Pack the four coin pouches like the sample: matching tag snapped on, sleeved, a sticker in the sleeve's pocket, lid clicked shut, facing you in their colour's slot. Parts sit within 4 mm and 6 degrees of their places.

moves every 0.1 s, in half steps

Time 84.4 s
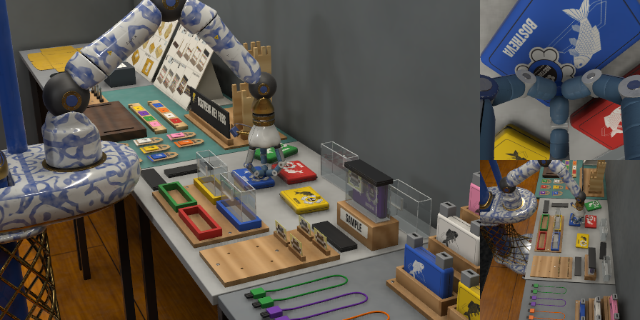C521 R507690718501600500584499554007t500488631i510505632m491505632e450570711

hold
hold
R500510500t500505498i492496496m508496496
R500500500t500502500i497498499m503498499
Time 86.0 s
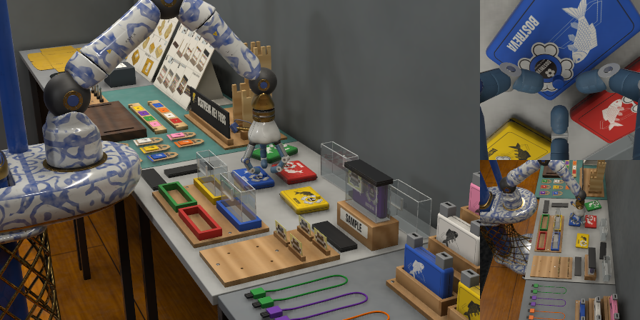C521 R507685718500600500584500554033t500475632i521512632m479512632e448568712

R500468500
R500480498
hold
hold
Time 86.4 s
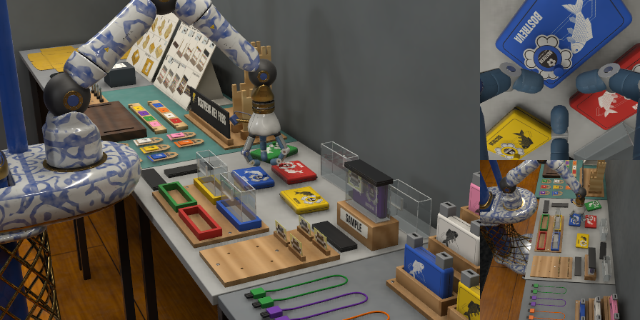C521 R507681717500600500584500554033t500475632i521512632m479512632e446565711

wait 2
Rt500492504i507504505m493504505
Rt500468511i528517513m472517513
Rt500438505i555532507m445532507
Rt500432492i560535494m440535494
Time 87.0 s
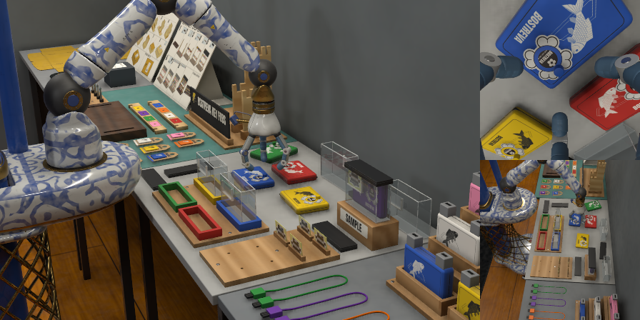C521 R507681717500600500584500554097t500442644i548528646m452528645e446565711

Rt500452486i547527483m453527483
Rt500475487
hold
Rt500496497
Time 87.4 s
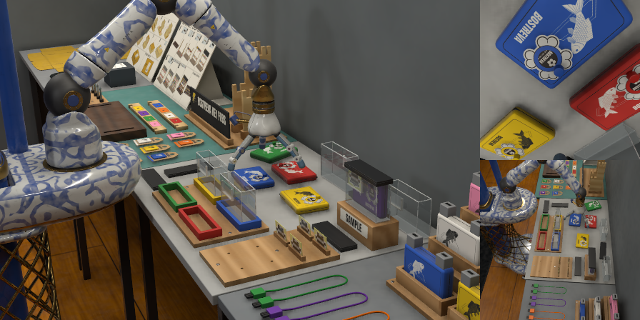C521 R507681717500600500584500554142t500392628i594554630m406554630e446565711

R500498500t500501500i499499500m502499501
R500478502500500502500t500507506i493496505m508496505
R498456502499502504500t500512510i489493509m511494509
R493454507495508515500t500512509i489494508m511494508
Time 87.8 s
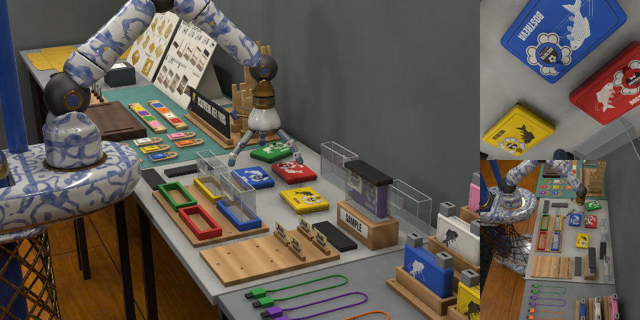C521 R507676718499600500585501553142t500398633i589551634m413550635e444563711

R487462514488516532500t500513509i491495507m509495507
R482488519480522545500t500510507i493496505m506496505
R478512520474526552500t500502502i495497504m505497504
R478524518478522545500t500502501i496498503
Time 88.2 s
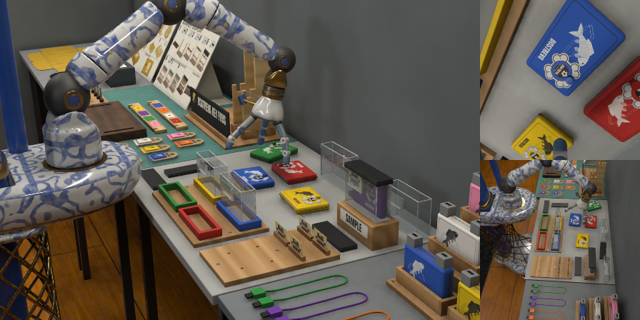C521 R502672721468594489586534537142t500410642i579546641m422545642e452576716

R483526513484516534500t500501500i496498502m505497502
R491518506491508519500t500512505i483490507m518489507
Rt500501501i499500501m499500500
Ri503502499m495503498
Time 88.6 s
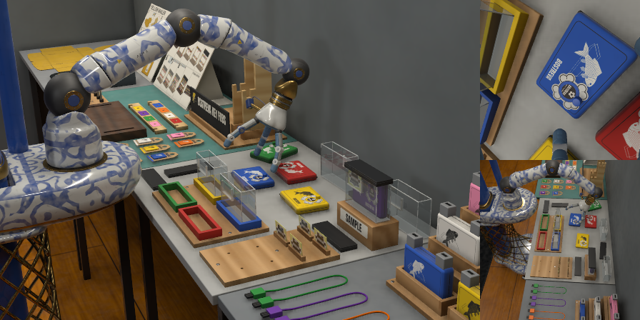C521 R500676723453587484582550528142t500417645i569540646m432539647e457587718

R498500500
hold
R500500500
R500508500
